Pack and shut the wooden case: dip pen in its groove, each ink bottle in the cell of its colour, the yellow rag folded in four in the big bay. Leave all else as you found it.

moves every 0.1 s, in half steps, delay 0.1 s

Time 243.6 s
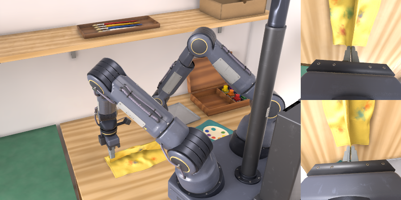C531 R511729533500600500455500589003e547601520 L458728507500600500545500411002e467605463

R518544468 L520548464
R517542474 L515544471
R513538479 L514538475
R511522487 L509522486
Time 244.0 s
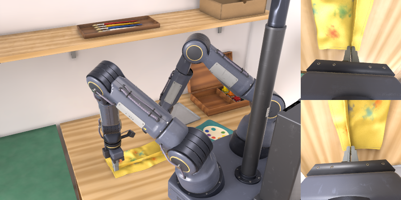C531 R514738527500600500455500589003e542606518 L461737501500600500545500411002e466608466

hold
L503498499
hold
R502500501500500500522 L503498499500500500522
hold
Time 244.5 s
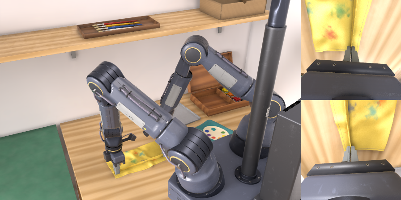C531 R514739527500600500455500589003e542607518 L461738500500600500545500411002e466609467

hold
hold
hold
hold
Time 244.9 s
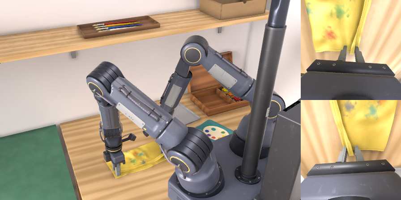C531 R514739527500600500455500589025e541607518 L461738500501600500545500411024e466609466

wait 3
R512498481 L513498479
R522496463 L521494459
R524478457 L523470455
R519458466500500500518 L520444471500500500516
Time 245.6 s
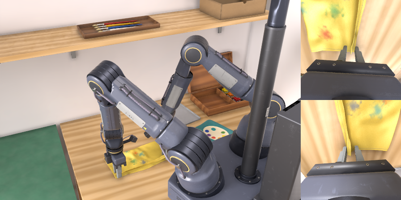C531 R517738522500600500455500589025e542604514 L464738494501600500545500411024e467605464

R512436481500504500500 L519426500500508500500
R506428495500510500500 L521426532501518498500
R501446504500526500500 L527446569499532496500
R500474506498544499500 L531470596500542494500
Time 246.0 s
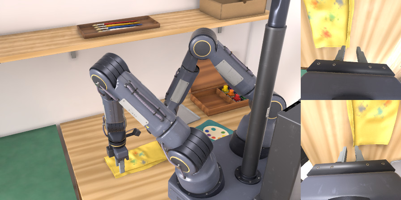C531 R518725519500600500459500591037e550595510 L467723496501600501537500407040e471597458

R500492508497556501500 L533486609500546492500
R499494510497558501500 L533488609500546492500
R500494508498558499500e496502480 L533486607502546492500
R499494510498558499500 L535486608502548494500
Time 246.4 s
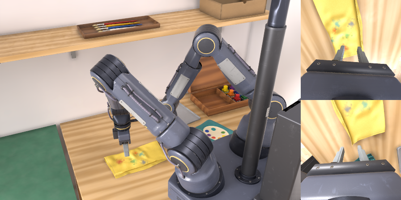C531 R518723520499600499498501600043e550594507 L474720519507600499505499400040e469605468

R499496510499556502500 L540492594500548494500
R498498512499556502500 L550496583498550493500
R498498512500558500500 L554498563495556494500
R498498514498558499500 L555502545495560496500
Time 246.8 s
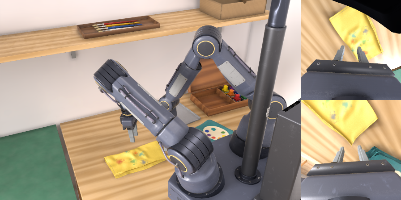C531 R517723523498600498538502592043e549595504 L483719538511599495469498405040e470614480

R496496511497556501500 L558504535493562496500
R496496511499556502500 L561506532493562496500
R498496512500556500500 L564508531491562495500
R498498512498554499500 L560508529493560496500
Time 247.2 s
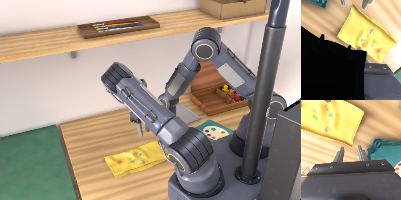C531 R516722525497600498572503569043e548596501 L494720545509598485431495428040e475621491

R499498510497544501500 L551506524493550496500
R500498508499532502500 L536502518495536496500
R501498503500516500500 L520500509498520499500
hold
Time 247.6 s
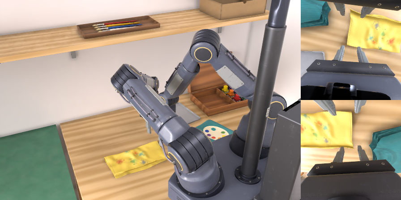C531 R516722528497600498589504546043e547597500 L504721550506597477411495454040e481625498

hold
hold
hold
hold
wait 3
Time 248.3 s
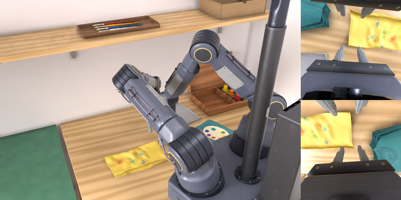C531 R516722527497600498589504545043e547597500 L504721550505597478411495455040e481625498

R501500498 L501500498
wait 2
R501498498
hold
R497500497500500500540 L496498499
R473506487502500501540 L465500497
R443512474503500499540e468536461 L430502495
R418518462501500496540e459552449 L402502486
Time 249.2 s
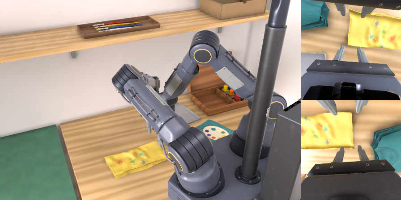C531 R512723526497600499589503545043e544600496 L499722550505597478411495455040e478626496

R406522458501500496540e456562453 L393502475
R404528457501500498540e458568460 L396502463
R414534460503500499532 L412500460
R445550474 L445500468
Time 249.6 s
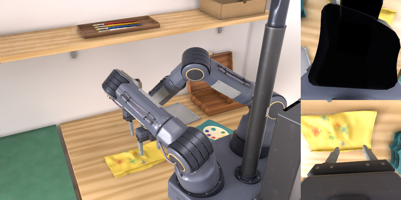C531 R492728518500600500589500545090e535614487 L478722544506597478411495455040e469627488

R479558487 L478500483
R505546483 L498502493
R518520468 L503502497
R525504455499500502500 L503502497
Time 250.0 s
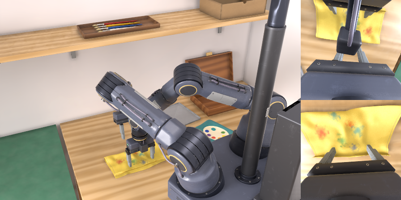C531 R488738513500600500589500545100e532620485 L472723541506597478411495455040e468626486

R525494455 L501502496
R522466465 L503502497
R522438484500500500490 L513500500
R542436520499500502490 L543500516
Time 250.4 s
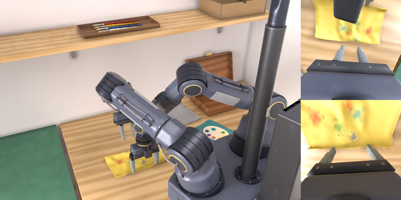C531 R492734505500600500589500545100e537613480 L473724540506597478411495455040e468626486

R565456552497500501460 L574502532
R579474575497500503460e523450562 L601502534
R579484577499500504460e521458567 L605500525
R569490566499500502460e518468564 L596500509
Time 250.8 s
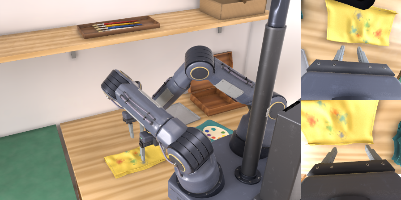C531 R505726516498600499589503545089e543602491 L488724546505597478411495455040e475626493

R555492553500500500460 L579500502
R530496530500500500500 L547500498
R512498510
hold
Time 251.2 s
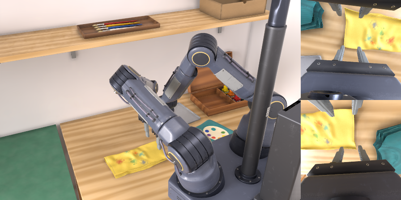C531 R515725526497600498589504545042e545599499 L501724546505597478411494455040e479625496

L501498498
hold
hold
hold
R505524497 L509524499
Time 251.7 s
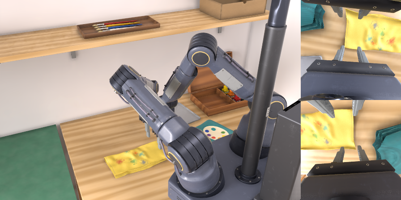C531 R514725525497600498589503545042e545599498 L501724546505597478411495455040e479625496

R506550494 L515550498
R508558496 L513558498
R503548497 L509548499
R503538499 L505538497
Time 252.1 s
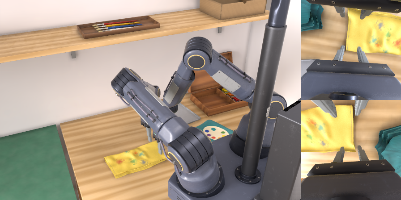C531 R515734525497600498589503545042e540605502 L503734546506597477411495455040e479631499

R503534499 L503534499
R503520499 L500520500
hold
L503502499500500500503
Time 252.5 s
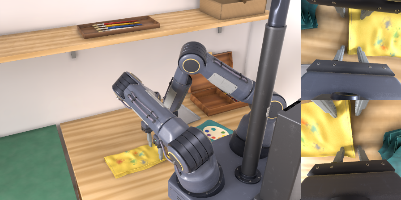C531 R515740525497600498589504545042e538608505 L504739546505597478411495455040e480634501

hold
L503502499500500500503
hold
hold
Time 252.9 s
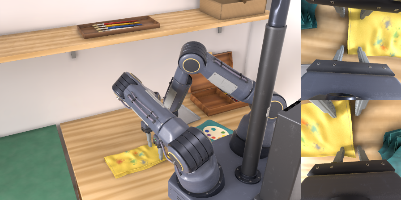C531 R515740525497600498589504545042e538608505 L503739546506597478411495455042e479634501

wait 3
R501502498500500500488 L504502499500500500487
R497502497500500500475 L504502499500500500474
R493502496
R492502493501500498466 L501502498500500500492
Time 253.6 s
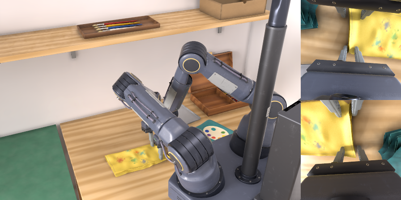C531 R514740524496600498589504545027e538609504 L504739546506597478411495455017e480634501

R494502494 L503502499500500500492
R492502493 L503502499500500500495e494510498
R490502493
R490502493
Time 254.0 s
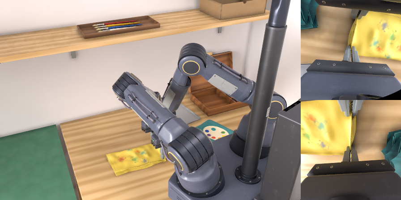C531 R512740523497600498589503545003e537610502 L504739546506597478411495455003e479635500

R494502494
hold
L501502498500500500490
hold
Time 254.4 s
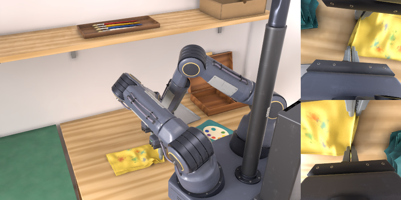C531 R511740523497600498589503545003e537610501 L504739546506597478411495455002e479635500

hold
R497474495510500503500 L490476493501500498500
R490446491519500506500 L476450484502500494500
R478424485525500508500 L459428477504500493500
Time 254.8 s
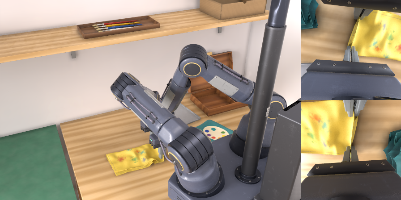C531 R510735522495600504589502545003e539607494 L501735545507597478411497455002e477632497

R463420478523500507500 L446422471504500493500
R444430470515502505500 L434432464
R430446461 L425446460
R436464465e500522452 L432462464
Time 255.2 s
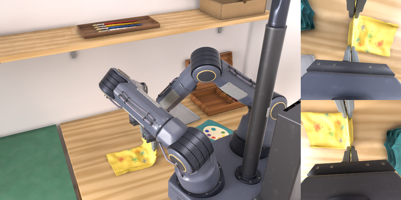C531 R499721516492598516589500545003e545604475 L488721538510597480411500455002e469622484

R448474471 L444472472
R474486483 L471484485
R494494494
L502498501
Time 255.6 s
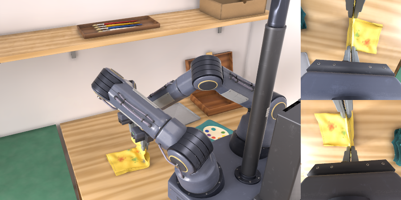C531 R492717513492598516589500545003e545607471 L480717534511597480411500455002e466620479

hold
hold
hold
R479510493 L477510493
R454524488 L450524486
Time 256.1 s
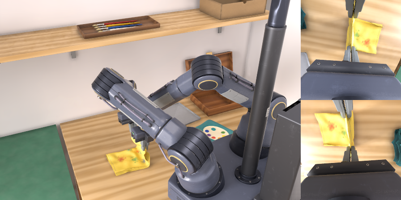C531 R491717513492598516589501545003e544608471 L480717534510597480411500455002e466620479

R430538482 L422536480
R421542479 L415540477
R425544479 L419542477
R436542478 L429542478
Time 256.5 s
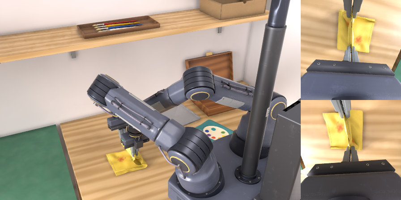C531 R476725509492598516589500545003e536621471 L464725530511597480411501455002e460627475

R448544477 L443544480
R457542478 L454542479
R466540481 L462540482
R474532483 L471532485
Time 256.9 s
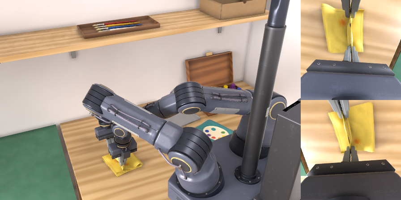C531 R465734505492598516589500545003e531634472 L452734525511597480411500455002e457633473

R487520489 L483520493
R495506494
L502504501
hold
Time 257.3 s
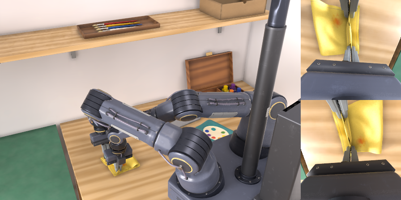C531 R462738503492598516589500545003e530637473 L449738523511597480411500455002e456635473

hold
R503498499500500500521 L503498503500500500521
hold
hold
hold
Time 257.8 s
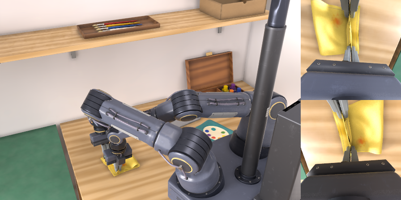C531 R462738503492598516589500545016e530638473 L448738524511597480411500455007e456636473

hold
hold
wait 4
R503498503
L504498499
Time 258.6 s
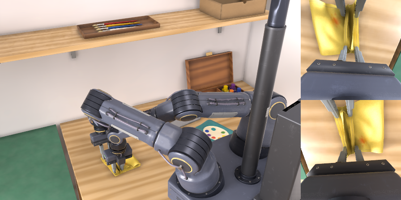C531 R462738503492598516589500545024e530637473 L449738524511597480411500455023e456636473

hold
hold
hold
R493498496 L480498490
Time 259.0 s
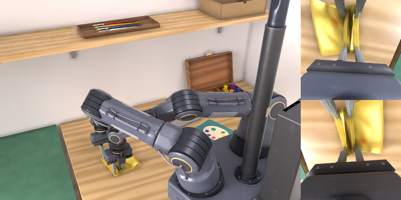C531 R462738504492598516589500545024e530637473 L449738524511597480411500455023e456635473

R486498491 L460494479
R478498489 L457468476
R475498486 L470438482500498500500
R477494486 L482422492501488503500
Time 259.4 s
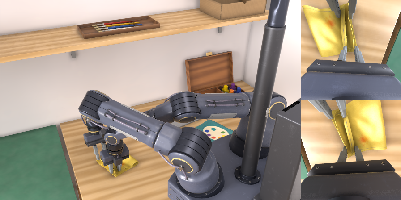C531 R458738501492598516589500545024e529641474 L441732520511597480411500454023e455632469

R481488488 L489426496501476503500
R486472491 L493446502503456505500
R491458495 L494464505503440505500
R495448496 L496476505505432506500
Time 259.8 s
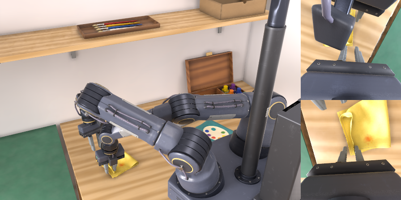C531 R454733500492598516589500545024e528641475 L439720520513598485428499431023e456625465

R500448500500500500519e505478497 L494478506505430506500e500486481
R510452507e509472492 L495480503505430506500
R522462517 L497478497505428506500
R531474529 L502474480503430505500
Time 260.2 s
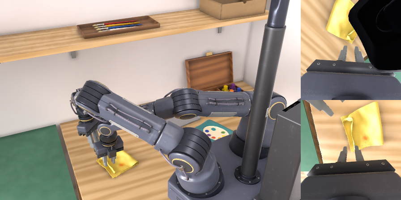C531 R456724501492598516589500545025e530634474 L437716521514599495471500404023e457620461

R537488535 L504470459499430504500
R541494536502500501500 L505470443497430503500
R542494534 L508472435499430504500
R541494536 L510472434499430502500
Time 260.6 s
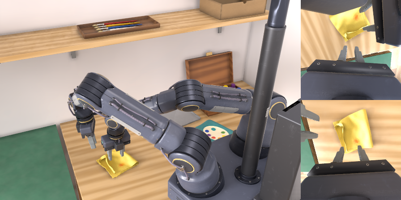C531 R463722508491598516589500545043e533627473 L438711510512599502521499402023e461608451

R541494536502500501500 L510472434497432501500
R541496538 L508472433497430501500
R541494536502500501500 L509472432497430503500
R541494536502500501500 L509472432497430503500
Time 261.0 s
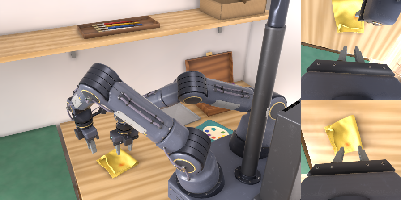C531 R471721516491598517589500545043e535620475 L439705496508599506565499424023e468597442

R539494535 L508472433497430501500
R535494534502500501500e506484508 L508472433497430501500
R533496529e505486506 L508474433497434503500
R527496521e505488506 L508478442499442504500
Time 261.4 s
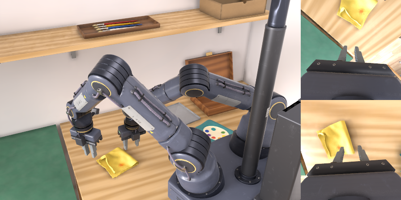C531 R478720523491598518589500545043e536616477 L440700483503600507594499465023e477589435

R519496514 L507482456499454502500
R510498507 L506490475498474499500
hold
L503498499
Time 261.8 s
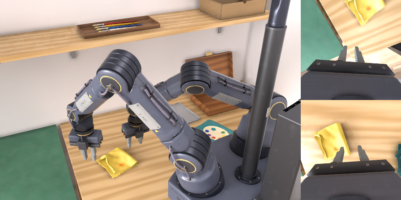C531 R480720525491598518589500545043e537614478 L441698476501600507599500486023e481585432

R502498501
hold
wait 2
R485518502499490504500
R468540502496478507500
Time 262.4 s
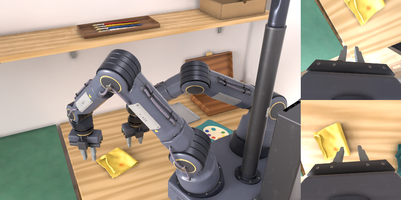C531 R479721525489598518588501547043e536615479 L441698476501600507599500486023e481586432

R457556503496472507500
R457556503495472509500
R470550501496480507500
R487542502499490504500
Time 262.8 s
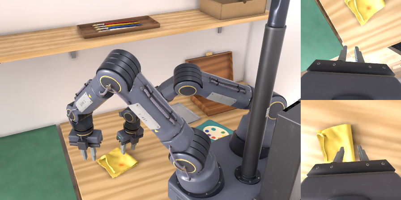C531 R471733526482598512578507562043e531622489 L441698477501600507599500486023e481586432

R496536499
R501530498
R503518499
hold
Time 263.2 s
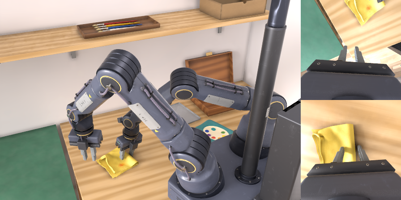C531 R470739526482598512577507563043e529627490 L441698476501600507599500486023e481585432

hold
hold
R502500501498500499460
R502500501498500499460
R502500501500500500460
